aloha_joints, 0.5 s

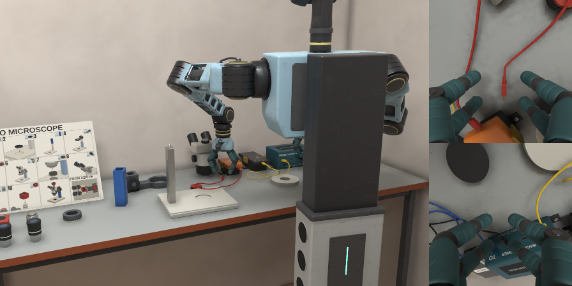R joints 38 35 -54 103 32 -92 -20, 506 -172 96, 30 -10 -95, 34 94 1, 18, tips 19 -17 131, 19 17 131, -19 17 131, -19 -17 131. L joints 90 30 -124 82 96 -56 -68, 507 175 53, 0 0 -100, 47 88 0, 47, tips 19 32 131, 19 -31 131, -19 -32 131, -19 32 131. Torso joints 748. Base. Camera -1159 584 607, 94 -21 -25, -22 -97 -1
[1.572, 0.523, -2.165, 1.427, 1.667, -0.984, -1.183, 0.42, 0.019, 0.032, 0.131, 0.019, -0.031, 0.131, -0.019, -0.032, 0.131, -0.019, 0.032, 0.131, 0.661, 0.602, -0.935, 1.799, 0.566, -1.606, -0.349, 0.16, 0.019, -0.017, 0.131, 0.019, 0.017, 0.131, -0.019, 0.017, 0.131, -0.019, -0.017, 0.131, 0.748, 0.000, 0.000, 0.000]

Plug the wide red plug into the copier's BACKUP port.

[1.536, 0.516, -2.167, 1.392, 1.658, -0.960, -1.190, 0.32, 0.019, 0.025, 0.131, 0.019, -0.026, 0.131, -0.019, -0.027, 0.131, -0.019, 0.027, 0.131, 0.661, 0.602, -0.935, 1.798, 0.566, -1.605, -0.350, 0.16, 0.019, -0.017, 0.131, 0.019, 0.017, 0.132, -0.019, 0.017, 0.131, -0.019, -0.017, 0.131, 0.748, 0.000, 0.000, 0.000]
